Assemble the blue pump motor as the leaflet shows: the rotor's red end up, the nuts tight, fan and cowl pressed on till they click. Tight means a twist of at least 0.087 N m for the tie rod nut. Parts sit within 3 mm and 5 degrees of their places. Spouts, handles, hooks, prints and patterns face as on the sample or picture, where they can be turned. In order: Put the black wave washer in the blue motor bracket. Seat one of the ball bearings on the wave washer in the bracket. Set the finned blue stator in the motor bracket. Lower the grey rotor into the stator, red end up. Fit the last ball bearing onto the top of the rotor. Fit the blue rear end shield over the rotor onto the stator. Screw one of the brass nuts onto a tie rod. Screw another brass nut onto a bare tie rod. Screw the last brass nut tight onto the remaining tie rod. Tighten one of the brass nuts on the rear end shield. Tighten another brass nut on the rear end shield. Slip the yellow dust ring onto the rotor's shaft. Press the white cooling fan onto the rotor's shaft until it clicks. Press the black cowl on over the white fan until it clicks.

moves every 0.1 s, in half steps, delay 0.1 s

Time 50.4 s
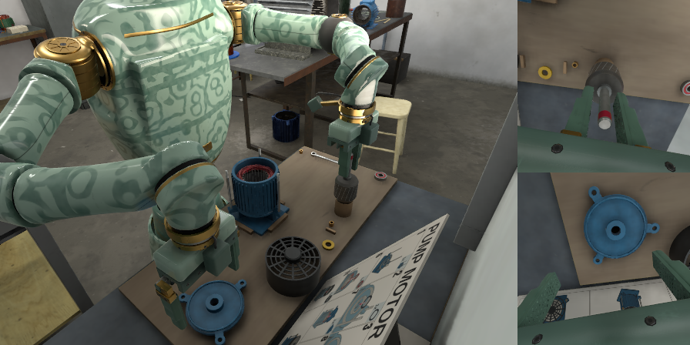C536 R474610325500600500556500583110e403563336 L542606394501600500570499571025e544552467

hold
hold
hold
L501498502500500500475
hold
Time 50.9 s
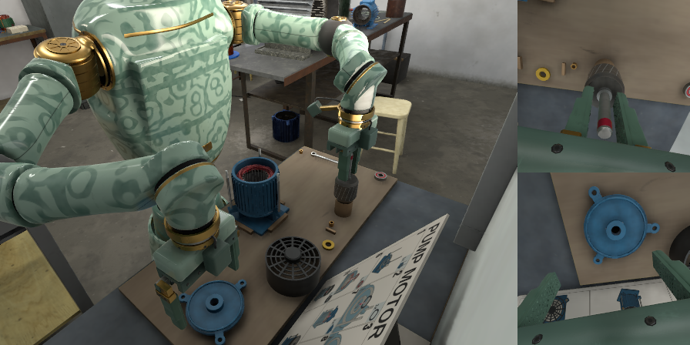C536 R474610325500600500556500583110e403563336 L542608394501600500570500571022e544553467

hold
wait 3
L498490501
L498478501
L500454500
L497432500
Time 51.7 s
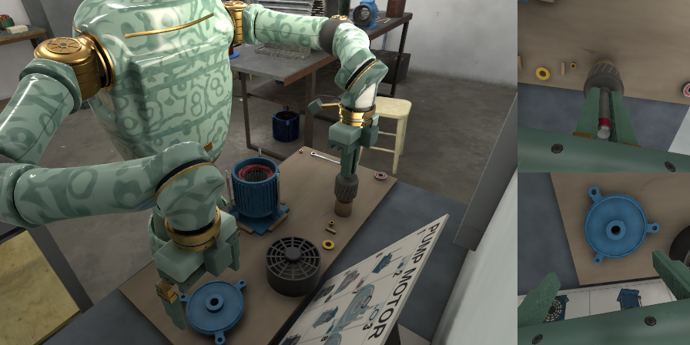C536 R474610325500600500556500583110e403563336 L542606394501600500570499571011e545552467

L496408501
L490398500
L472404499
L449420499
L424436501
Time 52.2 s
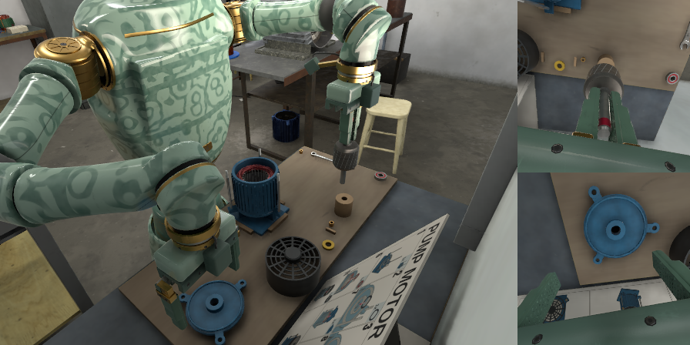C536 R474610325500600500556500583110e403563336 L538584394501600500570499571011e544538466

L408444503
L398448503e479462483
L396450503e475462481
L397452504e471456479
L398452503e466454479
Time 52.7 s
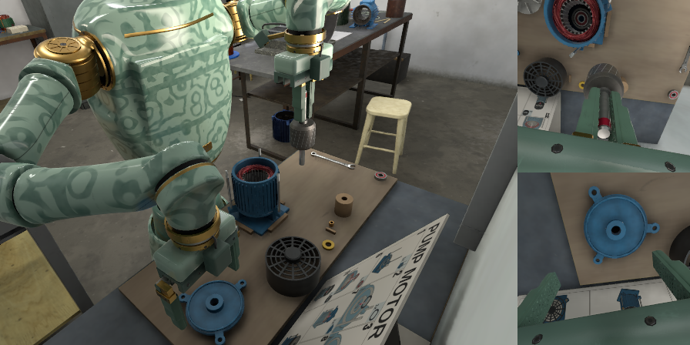C536 R474610325500600500556500583110e403563336 L514571395501600500570499571011e539527463

L407458504e463454478
L418470503
L438494502
L458518502
L477548503
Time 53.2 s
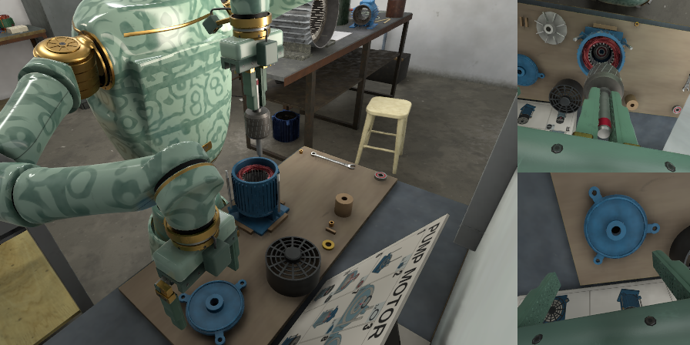C536 R474610325500600500556500583110e403563336 L493566395501600499570500571011e530518458

L490568503
L497570502
L500560503e512548493
L500542503e508536494
L500522503
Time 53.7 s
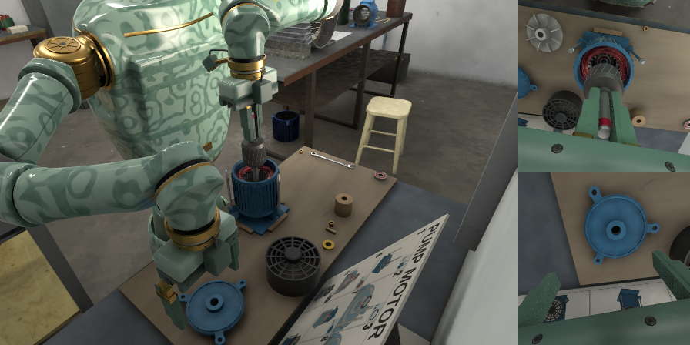C536 R474610325500600500556500583110e403563336 L491584395501600499570500571011e533528455

L498506501
hold
hold
hold
L500500503
L500508503
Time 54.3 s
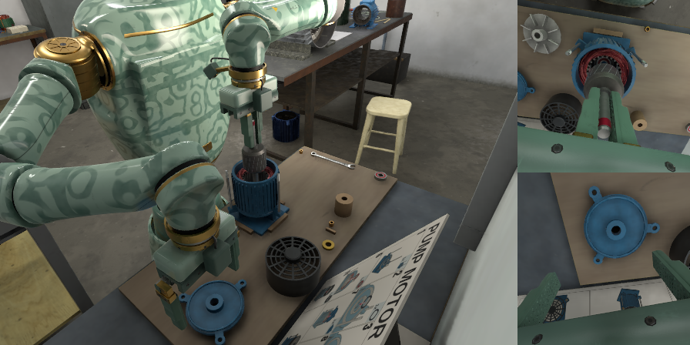C536 R474610325500600500556500583110e403563336 L491586395501600499570500571011e533531455

L498514501
L498518501
L498520501
L500522503
L500518503
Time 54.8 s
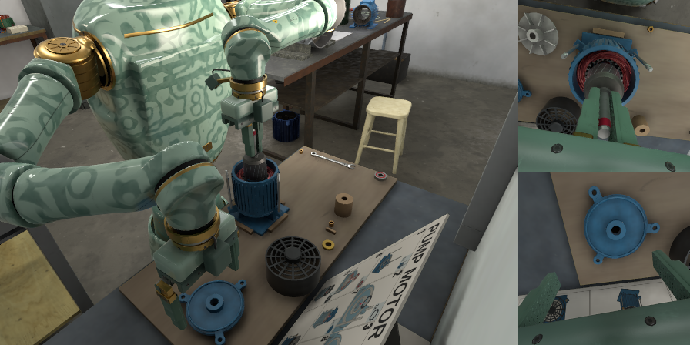C536 R474610325500600500556500583110e403563336 L491592395501600499570500571011e534535454

L500512503
L497504502
hold
L498498501
hold
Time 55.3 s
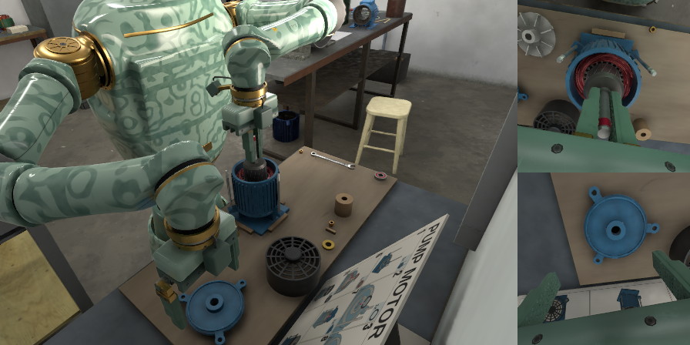C536 R474610325500600500556500583110e403563336 L491595396501600499570500571011e534537454

hold
L498504501
L498510501
L498518501
L500524503
L501530502
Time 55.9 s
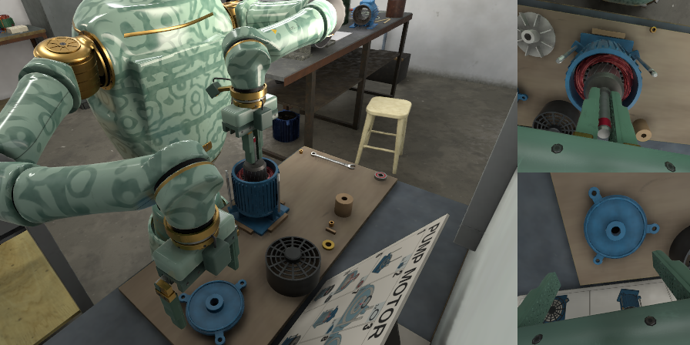C536 R474610325500600500556500583110e403563336 L491596396501600499570500571011e534537454

L501534502
L501536502
L501538502
L501538502
L501536502
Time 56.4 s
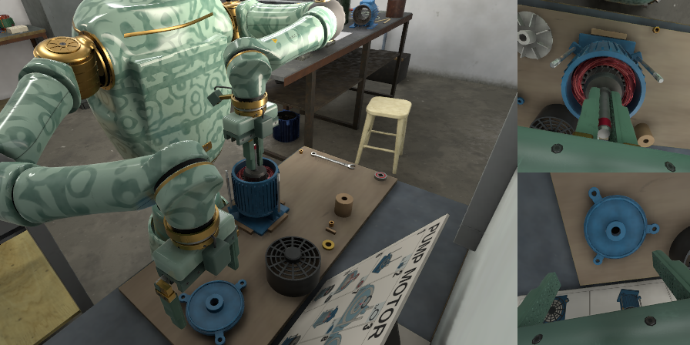C536 R474610325500600500556500583110e403563336 L491601396501600499570500571011e534540454

L500536503
L500536503
L501536502
L501532502
L501526502
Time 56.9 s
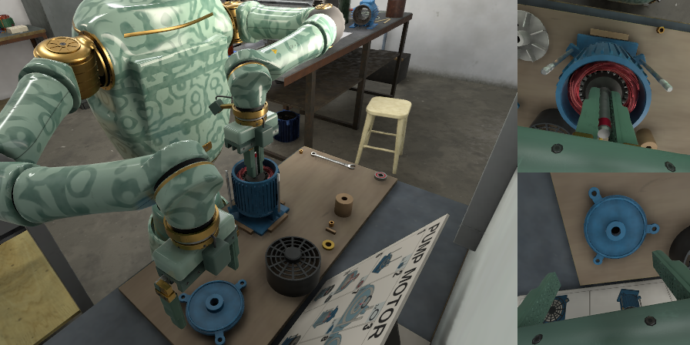C536 R474610325500600500556500583110e403563336 L491605396501600499570500571011e534544453

L500524503
L500518503
L500512503
L500504503e500512500
L500498503e500508500
L500496503e500502500
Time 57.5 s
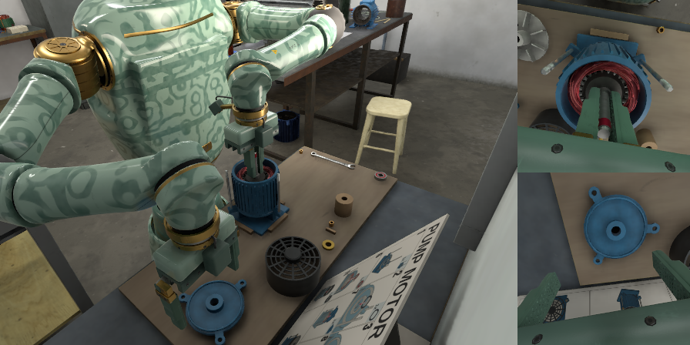C536 R474610325500600500556500583110e403563336 L491605396501600499570500571011e535544453

Le499498498
hold
hold
L498500501502500499510
L498500501502500499508
hold
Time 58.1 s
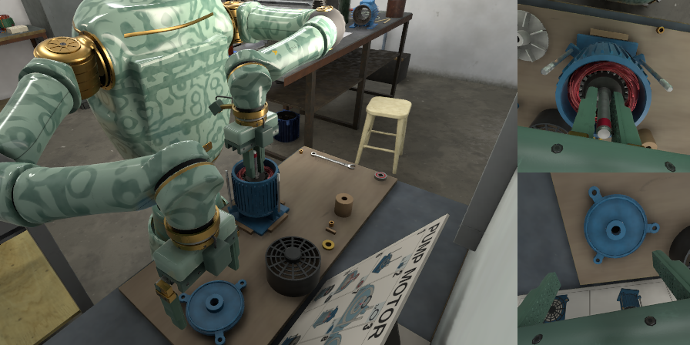C536 R474610325500600500556500583110e403563336 L491605396501600499570500571021e534545453

hold
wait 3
L500490500500500500515
L500478500
L498458501
L500438503
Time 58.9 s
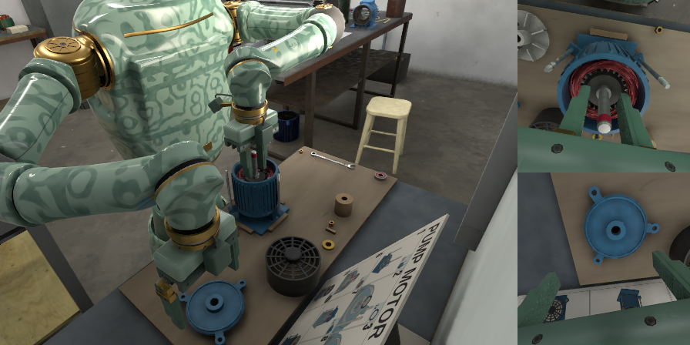C536 R474610325500600500556500583110e403563336 L491603395501600500570499571034e534543453

L501420502
L501414502
L508426504
L522448508
L539480515
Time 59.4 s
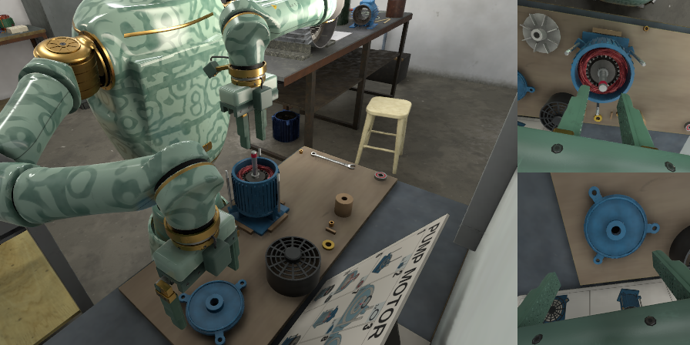C536 R474610325500600500556500583110e403563336 L492584396502600499570499571034e533529455

L554508521
L571530529e543540542
L583542534e549552553
L589550537500500500500e545548558
L591552536
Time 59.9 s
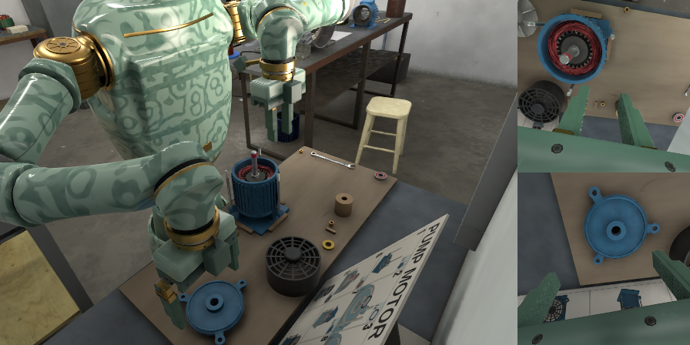C536 R474610325500600500556500583110e403563336 L508587402501600499570500571034e542534466

L591552536
L591552536
L591550536
L591550536
L591550536
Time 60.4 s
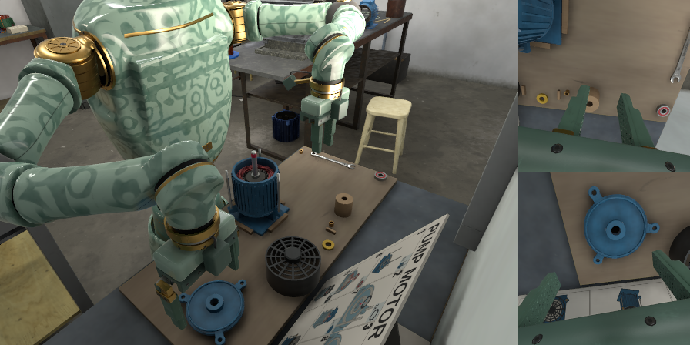C536 R474610325500600500556500583110e403563336 L532601411501600500570500571034e551546481

L591550536
L591550536
L591550536
L588550535
L584550533
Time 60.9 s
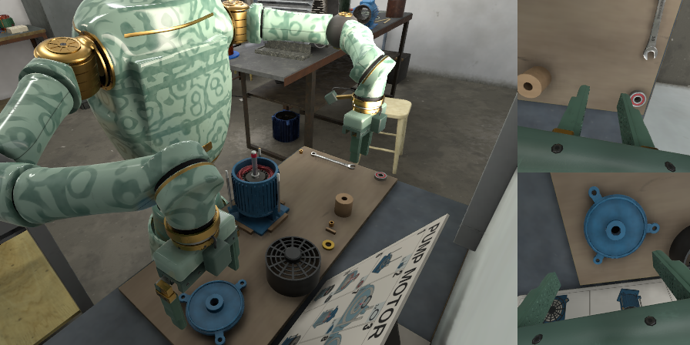C536 R474610325500600500556500583110e403563336 L557615420501600500570499571034e553556493

L569548527
L548546519
L526536510
L510524503
L502512499
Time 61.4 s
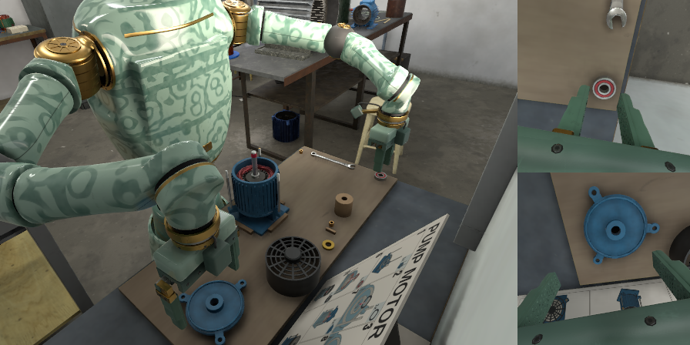C536 R474610325500600500556500583110e403563336 L573627427501600500570499571034e553563496

hold
hold
hold
L498498501500500500511
hold
hold
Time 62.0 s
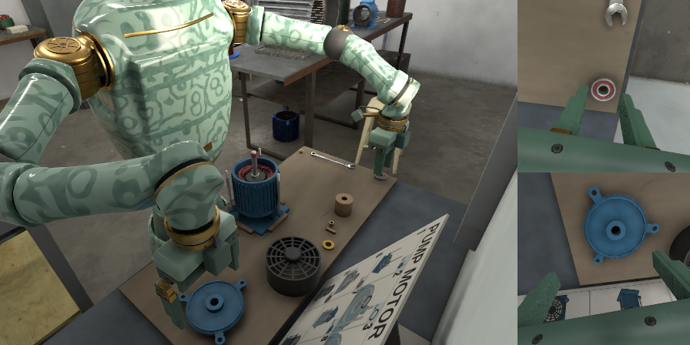C536 R474610325500600500556500583110e403563336 L574629426501600500570499571045e553564496

hold
L500504500
L500514500
L497520500
L497522500
L500516500
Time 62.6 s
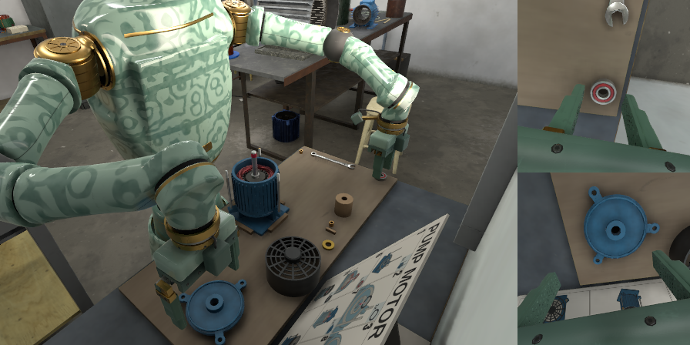C536 R474610325500600500556500583110e403563336 L574631426501600500570499571045e552566495

hold
L498502501
L498500501
hold
L500498500500500500477
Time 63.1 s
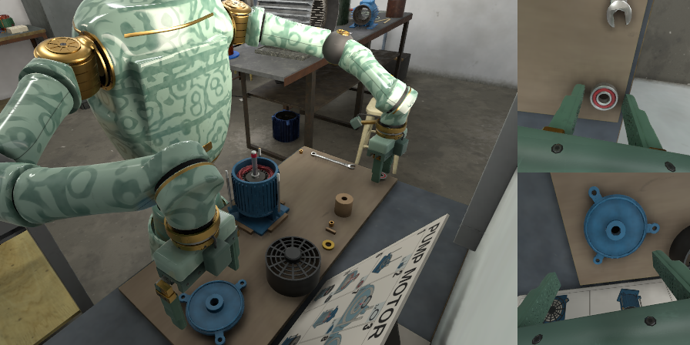C536 R474610325500600500556500583110e403563336 L574634426501600500570499571045e552567495

hold
hold
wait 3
L498490501
L496480501
L488464497
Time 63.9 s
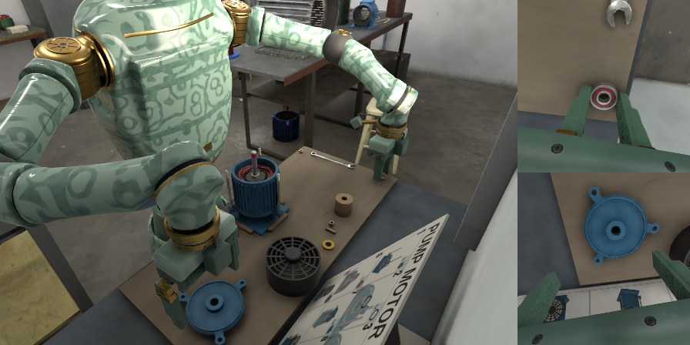C536 R474610325500600500556500583110e403563336 L574633426501600500570499571030e552567495

L475452491
L456440483
L439438477
L425440472
L417444468
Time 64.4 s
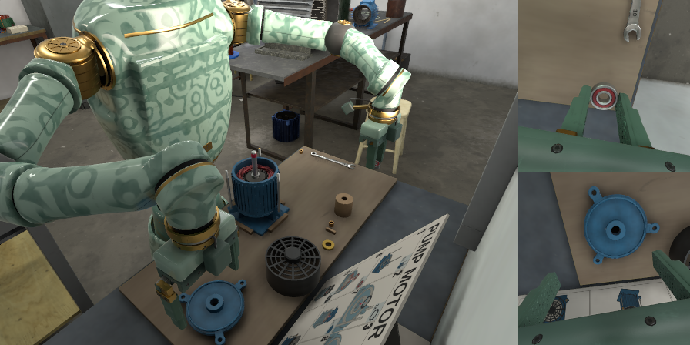C536 R474610325500600500556500583110e403563336 L565620423502600500570499571030e553560495

L413448466
L411452468
L411454468
L411452468
L411452468e486468453
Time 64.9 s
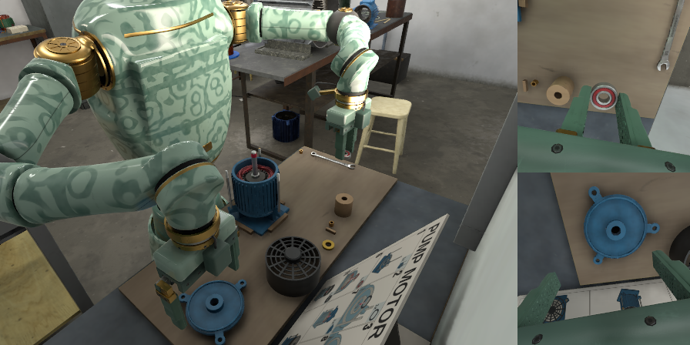C536 R474610325500600500556500583110e403563336 L542607415502600500570499571030e552551486

L413454466
L412454465
L413454466
L411454468
L411454468
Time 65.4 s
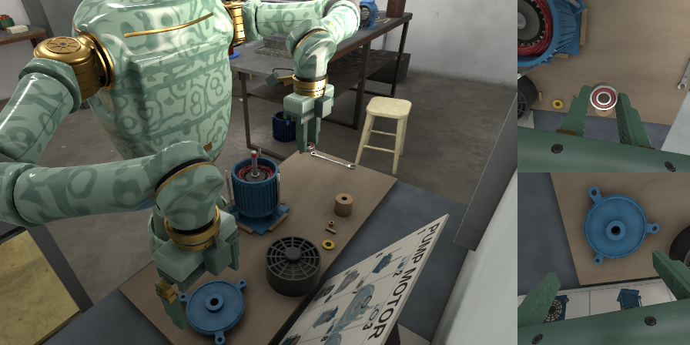C536 R474610325500600500556500583110e403563336 L519595406502600500570499571030e547540472

L414456468
L418462470e457472445
L429472474
L443480479
L462490487
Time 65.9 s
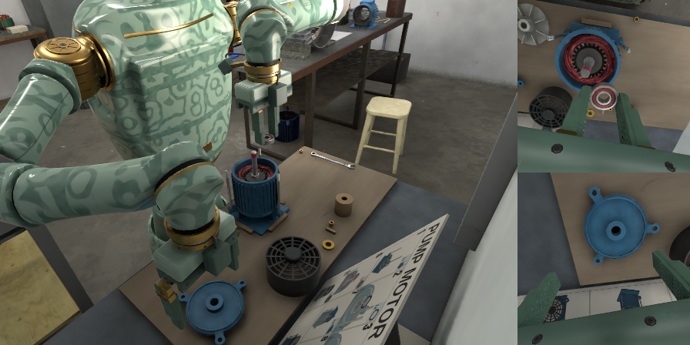C536 R474610325500600500556500583110e403563336 L497585397502600500570499571030e536531458

L479500493
L493504498
L497502500
hold
hold
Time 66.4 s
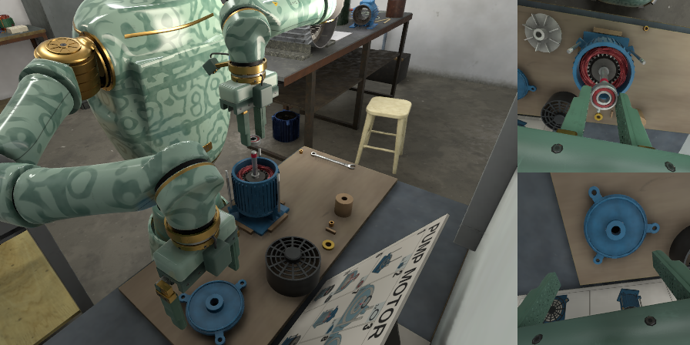C536 R474610325500600500556500583110e403563336 L491584395501600500570499571030e533530454

L500508503
L500518503
L500526503
L498528501
L498532501
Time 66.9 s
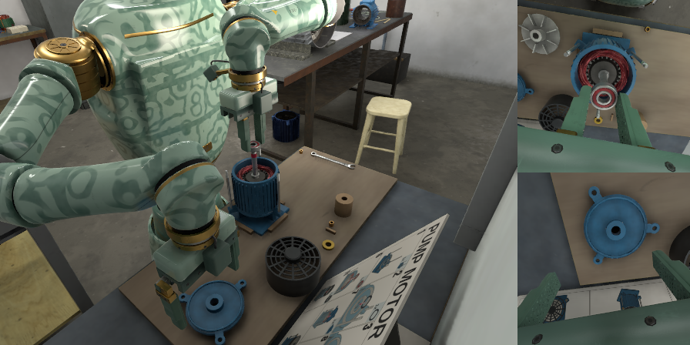C536 R474610325500600500556500583110e403563336 L491588396501600500570499571030e533532454

L498536501
L498544501
L498546501
L498538501
L500526503e503526500
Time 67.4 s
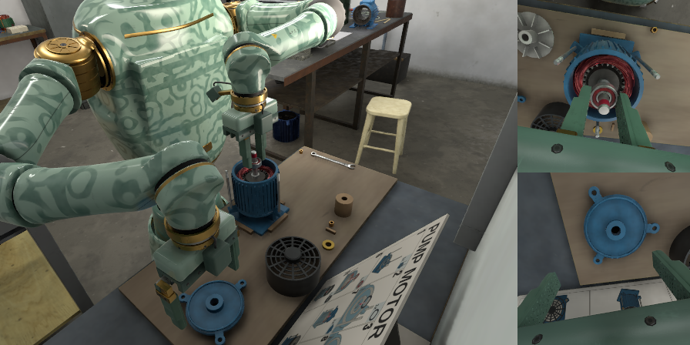C536 R474610325500600500556500583110e403563336 L491599396501600500570499571030e534539453

L498514501
hold
hold
hold
L500504500500500500510
L500504500500500500508
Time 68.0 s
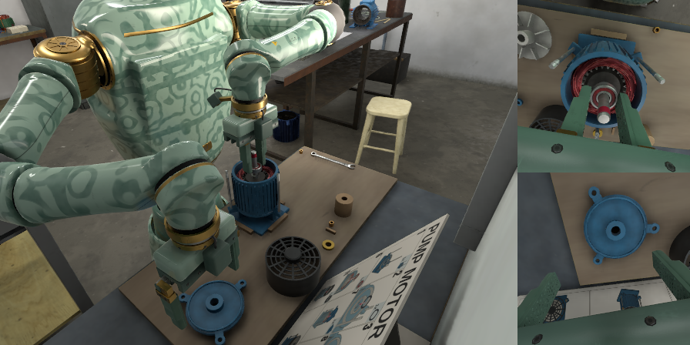C536 R474610325500600500556500583110e403563336 L491601396501600499570499571030e534542453

hold
hold
hold
L500498503
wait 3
L500494500
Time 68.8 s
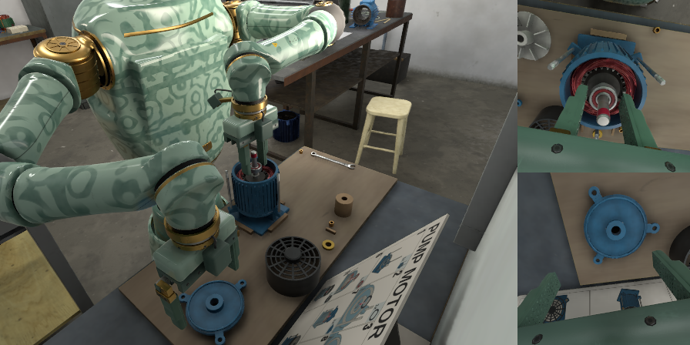C536 R474610325500600500556500583110e403563336 L491602396501600500570499571038e534542453

L500488500
L498486501
L498488501
L498492501
hold
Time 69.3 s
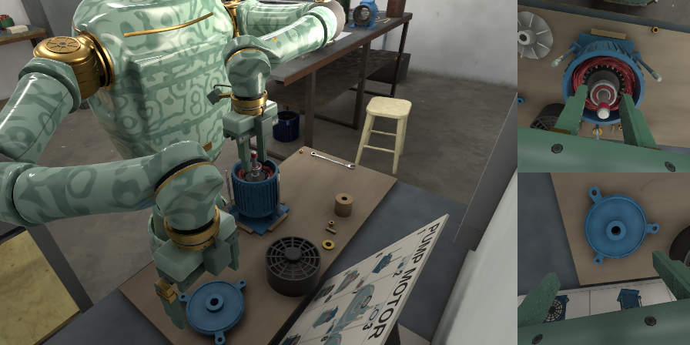C536 R474610325500600500556500583110e403563336 L491599396501600499570499571038e534540453

hold
hold
L500498500500500500479
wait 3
L498502501
L498506501
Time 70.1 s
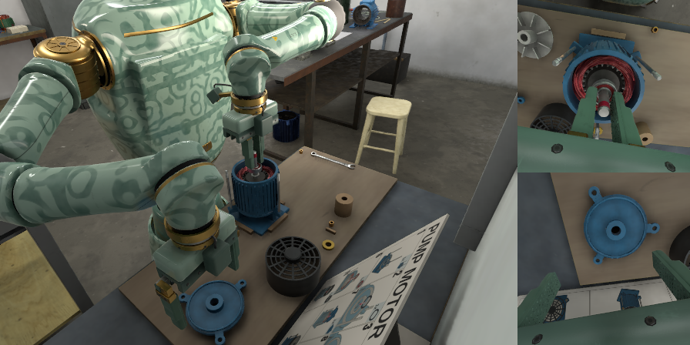C536 R474610325500600500556500583110e403563336 L491599395501600500570499571017e534540453

L498510501
L500514500
L500518503
L500526503
L501532502
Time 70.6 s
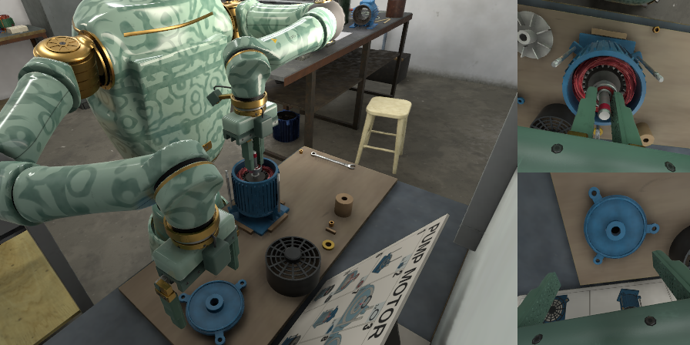C536 R474610325500600500556500583110e403563336 L491600395501600499570500571017e534541453

L501540502
L500540503
L500538503
L500532503
hold
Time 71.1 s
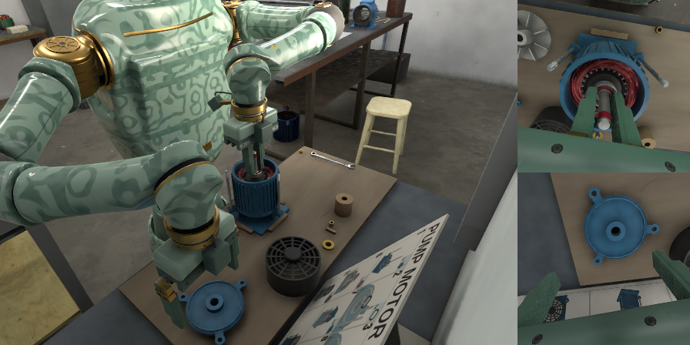C536 R474610325500600500556500583110e403563336 L491603395501600499570500571017e534543453

L500526503
L500520503
L500512503
L500506503
L500502503
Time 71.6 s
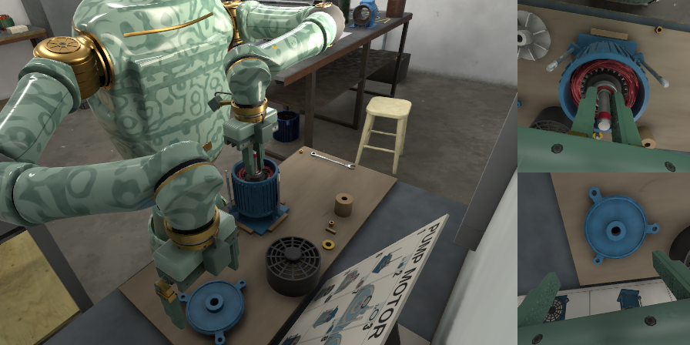C536 R474610325500600500556500583110e403563336 L491603395501600499570500571017e534543453

hold
hold
R500494503500500500460 L498492501
R499492506500500500460 L498480501
R497502512500500500460 L500460500
R493518521500500500468 L500444500
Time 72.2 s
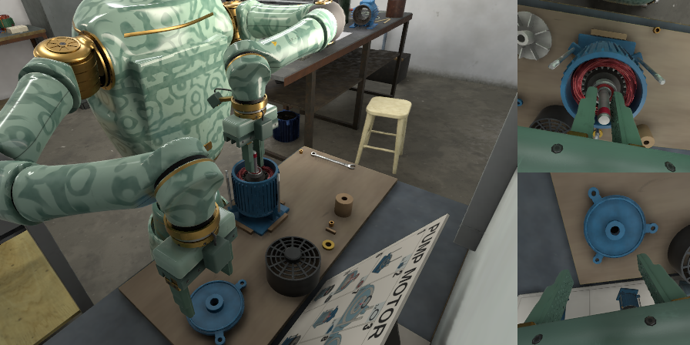C536 R474609325500600500556500583068e403562336 L491600396501600500570499571017e534541453

R494538528 L501432502e498458507
R493550531 L502430503e499462508
R492554526 L509446508500502500500e504468515
R495550519 L519468515e512484519
R499538511 L535492529500502500500e526502530
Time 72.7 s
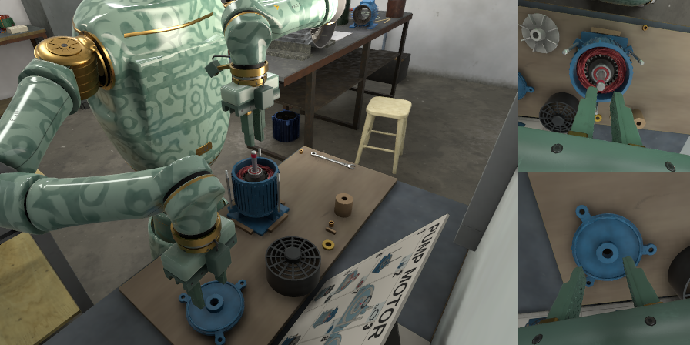C536 R472621332500600500556500583045e401567337 L492585397501600499571500571017e534531455

R499526506 L549514540500504500500e538512546
L565526551500506500500e547524560
L572532560500508500500
R498500501 L578534564500508500500
L579532563500508500500
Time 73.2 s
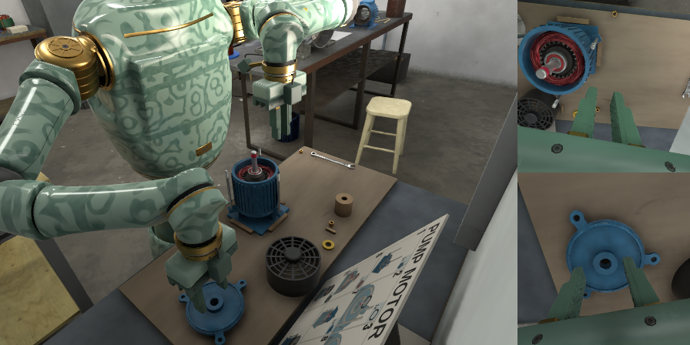C536 R472625333500600500556500583045e400570337 L508590409501600498574500567017e545535469

L578534564502508499500
L578534564502508499500
L578532564502508499500e521540582
L574530559500508500500
L563526552500506500500
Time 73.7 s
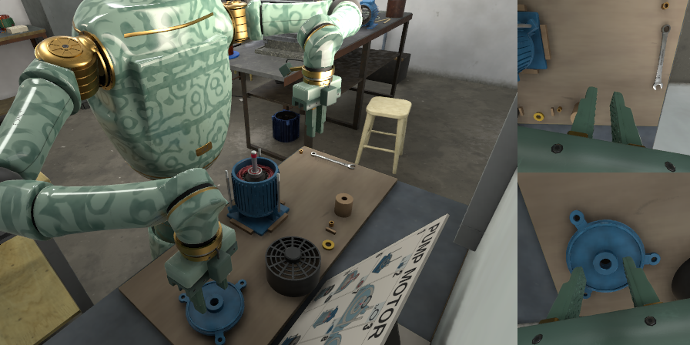C536 R472625333500600500556500583045e400570337 L530598425501600499579500561017e554545492

L550522542502504499500
L534514527502504499500
L519508515
L509504508
L502500503
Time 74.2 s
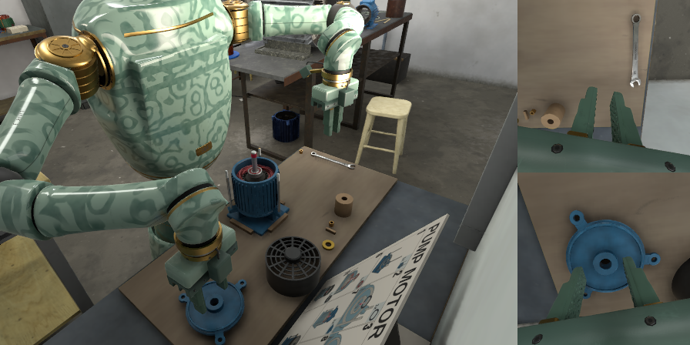C536 R472625333500600500556500583045e400570338 L540603434501600499581500558017e555550505

hold
hold
R501504502
R501510502500500497500
R501520502
R501526502
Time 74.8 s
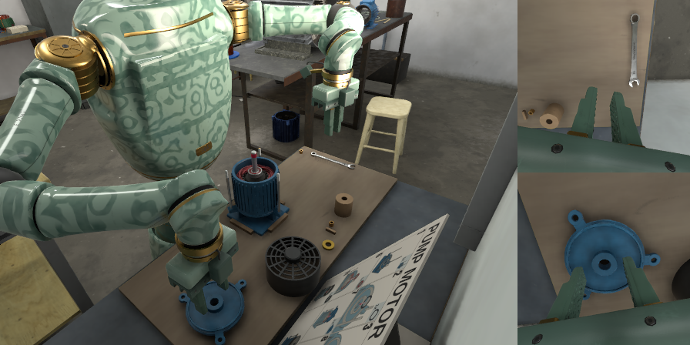C536 R472626333501600500556500583045e400571338 L540603434501600499581500558017e555550505

R501522502
R501514502
R500506500
hold
hold
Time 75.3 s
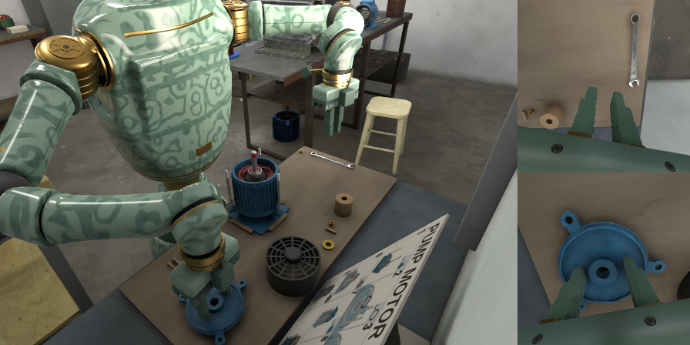C536 R473631333501600500556499583045e400573338 L540603434501600499581500558017e555550505

hold
hold
hold
R498498501
hold
hold
hold
R498498501500500500477
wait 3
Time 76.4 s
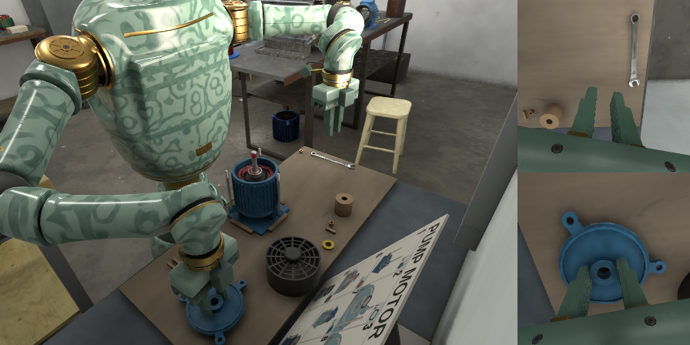C536 R472631333501600500556499583030e400573338 L540603434501600499581500558017e555550505

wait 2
R500490500
R501478502
R501456502
R500438503499498498500
R501416512499496498500
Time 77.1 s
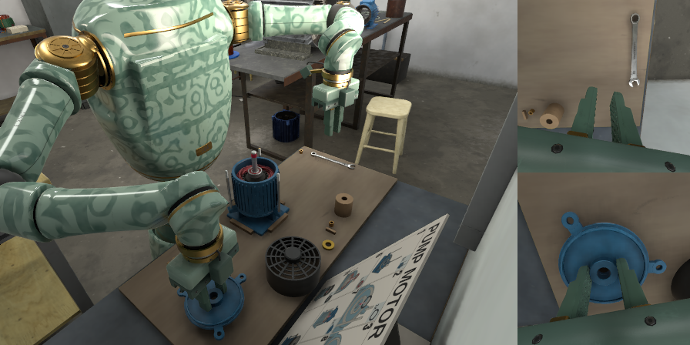C536 R473625333501600500556499583031e400571338 L540603434501600499581500558017e555550505

R506404521500494500500
R510400535501490502500
R514404550501486502500
R519414564500482500500
R522424577500478500500
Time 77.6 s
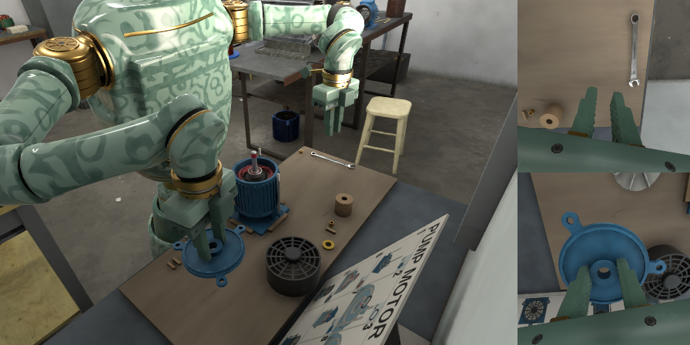C536 R475600342502600500548499587031e403559335 L540603434501600499581499558017e555550505

R525436587500474500500
R527446593500472500500
R527454596501472502500e564472511
R526456599501472502500
R527458600500472500500
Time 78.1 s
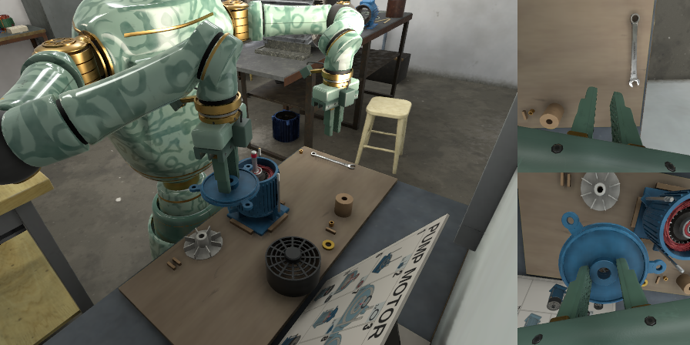C536 R482586366501600500526500597031e416549336 L540603434501600499581499558017e555550505

R529462599500472500500
R528472597500472500500
R526482592502474499500e571492533
R519500574502478499500e558508529
R512518551502484499500
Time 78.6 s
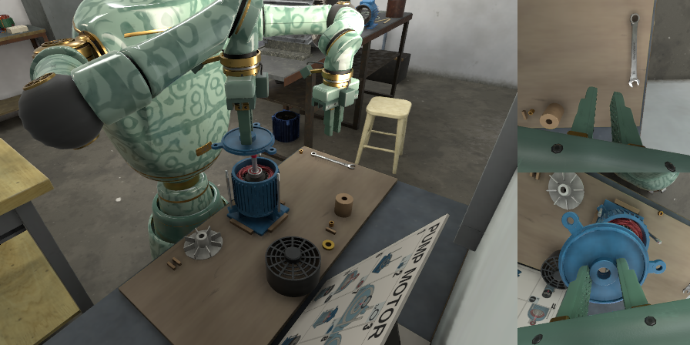C536 R489579391501600500501500600031e435541343 L540603434501600499581499558017e555550505

R507524528500492500500
R501520512500496500500
R501510504
R498502501
hold
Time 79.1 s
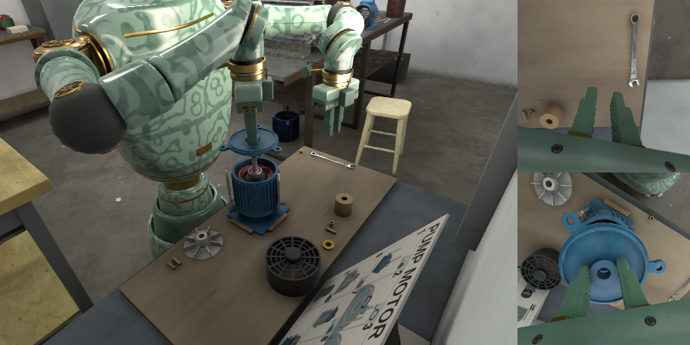C536 R491584396501600500495500600031e441545346 L540603434501600499581500558017e555550505

hold
R500506500
R500514500
R498524501
R498530501
R498530501501500502500
